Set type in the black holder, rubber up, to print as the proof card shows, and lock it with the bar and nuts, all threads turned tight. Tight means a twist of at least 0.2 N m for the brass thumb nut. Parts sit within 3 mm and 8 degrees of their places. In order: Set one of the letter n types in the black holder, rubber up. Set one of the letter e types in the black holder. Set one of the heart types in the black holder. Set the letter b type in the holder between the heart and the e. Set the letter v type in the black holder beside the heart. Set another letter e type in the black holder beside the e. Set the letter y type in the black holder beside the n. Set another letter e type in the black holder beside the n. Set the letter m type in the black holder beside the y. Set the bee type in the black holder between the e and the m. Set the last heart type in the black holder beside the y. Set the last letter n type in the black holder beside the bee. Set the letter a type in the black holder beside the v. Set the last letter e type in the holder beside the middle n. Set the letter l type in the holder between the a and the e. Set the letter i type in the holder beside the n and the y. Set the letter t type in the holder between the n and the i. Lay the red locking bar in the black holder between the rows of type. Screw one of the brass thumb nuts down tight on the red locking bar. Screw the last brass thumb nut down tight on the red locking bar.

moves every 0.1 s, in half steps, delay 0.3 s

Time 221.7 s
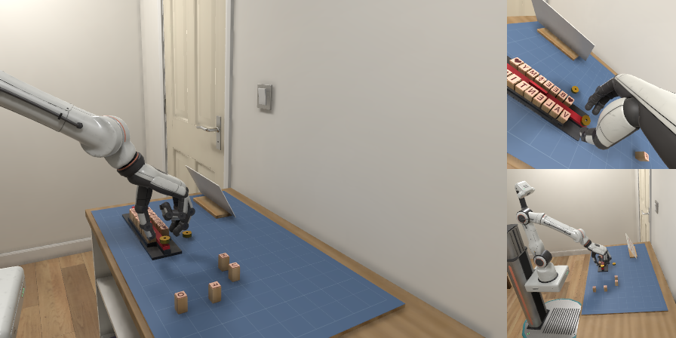C514 R443599477500600500580500560042t521534677i533598678m509598678r486557594l470556584e330494420

R499500498501448502500
R501500498500442500500
R501500498501434502500
R501500498501424502500
R501502498501416502500
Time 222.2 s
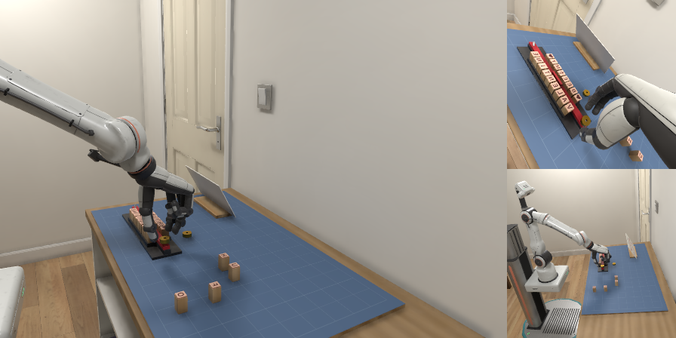C514 R443598477501600500548500588042t521534677i533598678m509598678r486557594l470556584e338493423

R501502498499410502500
R501502498499408504500
R501502498499410504500
R501502498497418503500
R499502498497438503500
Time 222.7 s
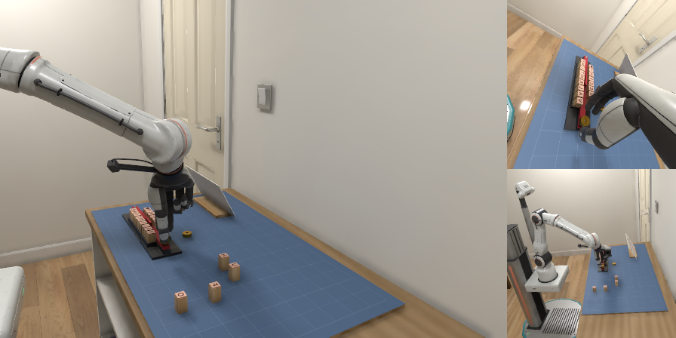C514 R444598477502600501472500596042t521534677i533598678m509598678r486557594l470556584e360496427

R499502498497458503500
R499500498497480503500
R498500499497494503500
R497500497
hold
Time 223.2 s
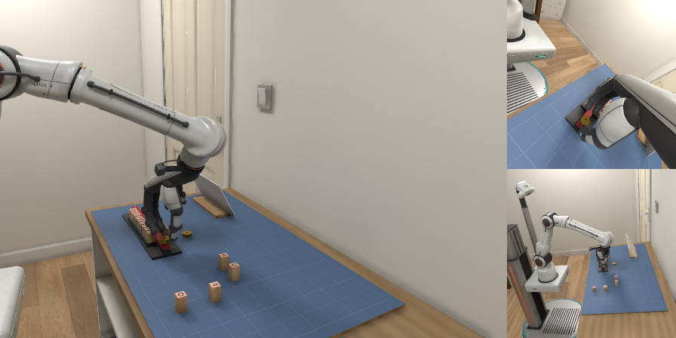C514 R444598477501600502423500564042t521534677i533598678m509598678r486557594l470556584e378502433

hold
hold
R498510499t500506500i500494500m500495500
R498522499t500512500i500489500m500490500
R498520499t500513500i500487500m500488500
R499510498t500512500i500488500m500488500
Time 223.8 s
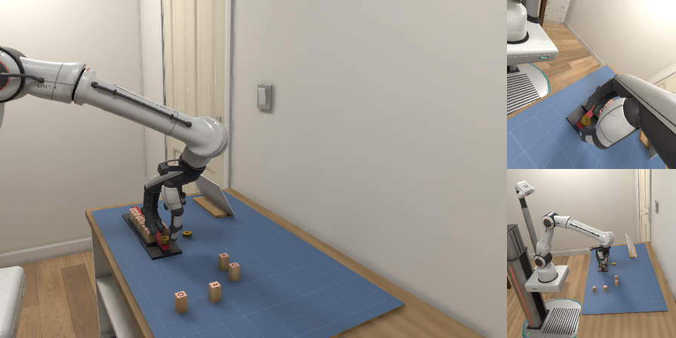C514 R444599477500600500422500563042t521535677i533598678m509598678r486557594l470556584e379503434

Rt500505500i500494500m500495500
R499502498500502500500t500503499i500498499m500499499r499500499
R499502498500512500500t501509496i499496497m500497497r499501497l500500498
R498502499500528500500t501515495i498494497m500494497r500500496l501500496
R498500499501550498500t501515495i498493497m500493497r500500496l501501496
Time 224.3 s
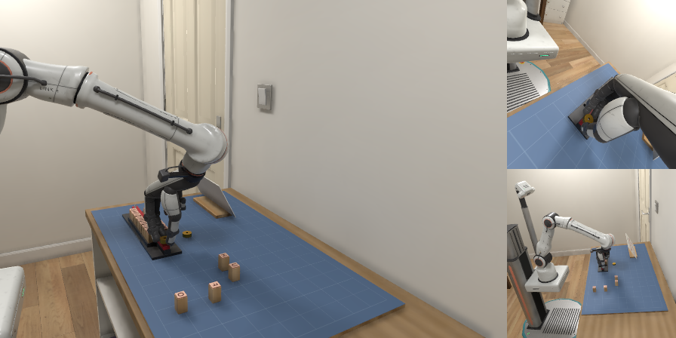C514 R444602477500600500423500563019t521546678i534585679m509587679r486557594l470556584e380503434

R498498499501570498500r500500496l501501496
R498498499501584498500i499493498r500500496l501501497
R498498499501592498500t502514496r500501496l500501497
R498498499501592498500r500501496l500501497
R498498499501586498500
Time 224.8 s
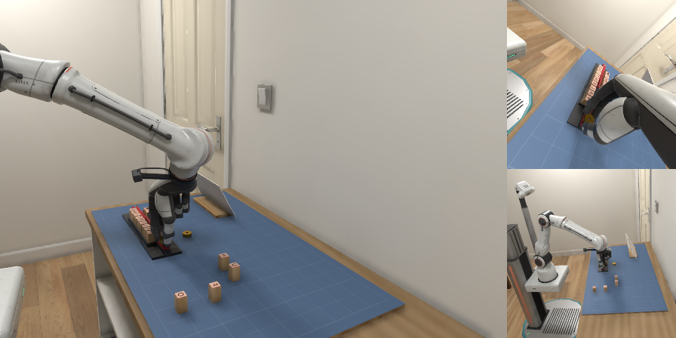C514 R444603477499600500457500590017t521547676i534585678m509587677r486557588l470557579e372500430

R498498499501580496500r500501496l500501497
R496498499499572496500
R498498501499564496500r500501497l500501497
R498498501499556496500r499502498
R498498499499546496500
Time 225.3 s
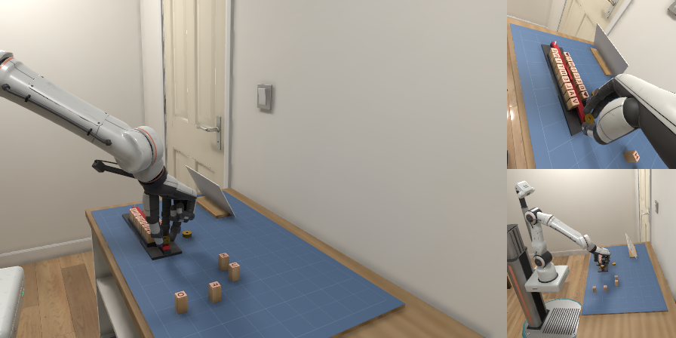C514 R443603477499600501537500593017t521547676i534585678m509587677r486558583l469559575e349494425

R498500499499540498500
R498500499499536498500r500502499
R498500501498532499500
R500498500498528499500
R499498498500526500500
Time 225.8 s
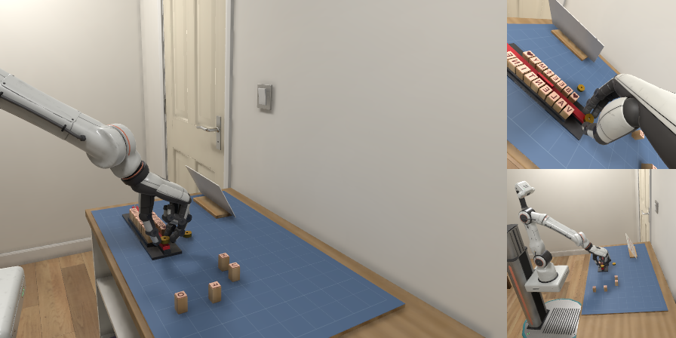C514 R443603477499600501576500565017t521547676i534585678m509587677r486560580l469559573e335494422

R499500498500528500500
R500500500498528499500
R498498501498526501500
R499500498500528500500
R499500498500530500500
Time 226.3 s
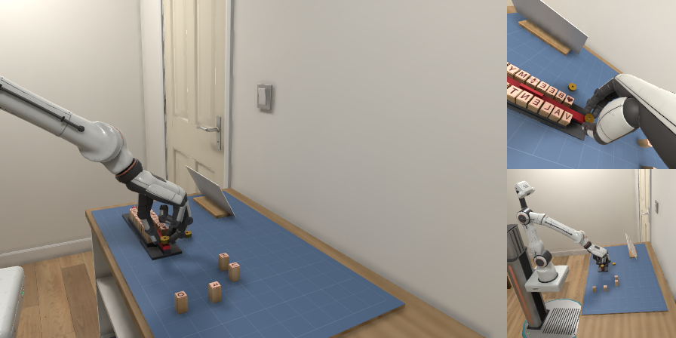C514 R443603477500600501591500542017t521547676i534585678m509587677r486561580l469559572e331494419

R498498501500534500500
R500500500498540501500
R500500500498548501500t503513496i498492498m499492497
R500500500498560501500
R500500500500574500500
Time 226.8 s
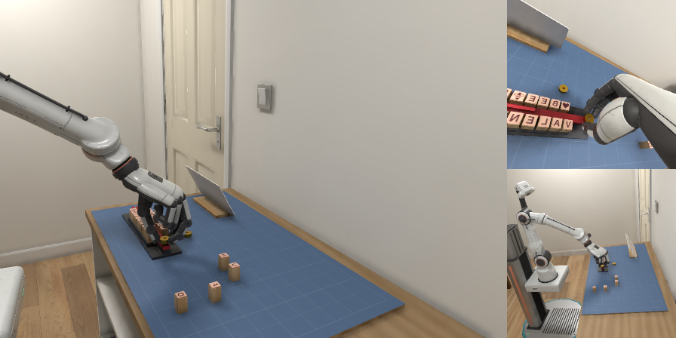C514 R443603477500600501599500514017t521548676i534585678m509587678r486561580l469559572e332494418

R502500499498586501500
R502500499498594501500
R500500500499596502500
R500498500499596502500
R502500499499598504500
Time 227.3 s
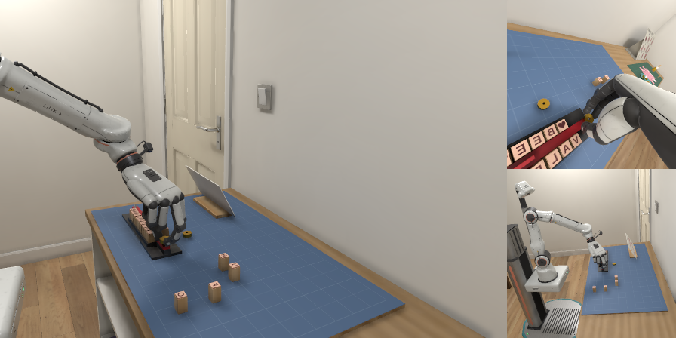C514 R443603478501600501586500448017t522547676i534584678m508586677r486561580l469559572e342493425

R502500499499598504500
R499500498501598504500
R499500498501596502500
R499498498501598502500
R499498498503598503500
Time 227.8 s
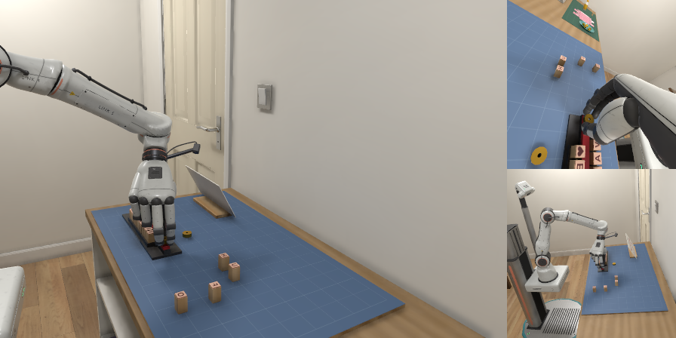C514 R444603478501600500510500401017t522547676i534584678m508586677r486561580l469559572e362499444

R499500498503596503500
R499498498503598503500
R499498498504598501500
R499498496504594501500
R499498496504588501500
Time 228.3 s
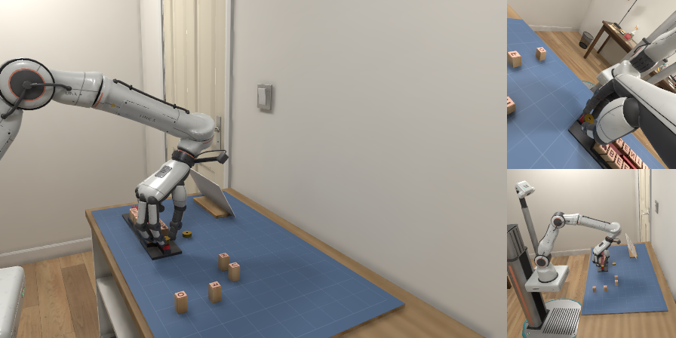C514 R444603477501600499426500433017t522547676i534584678m508586677r486561580l469559572e381508450

R499498498504578501500
R499498498504556501500
R499498498506536500500
R499498498506518498500
R499498498504506499500
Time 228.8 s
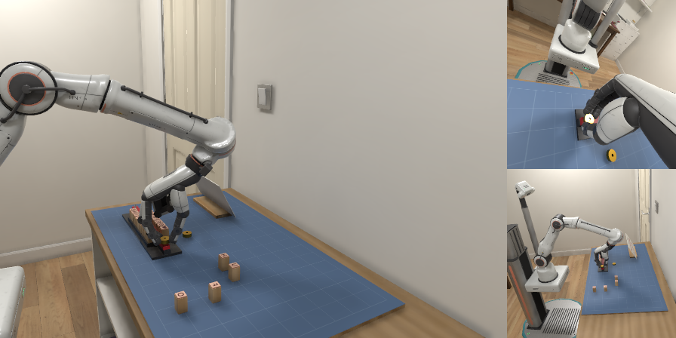C514 R444603477500600498400500507017t521547676i534584678m508586677r486561580l469559572e387509443

hold
hold
R498496501t501507498i499496499m500497499
Rt499500500i500499500m500499500
R500494500t500499500i500501500m500501500
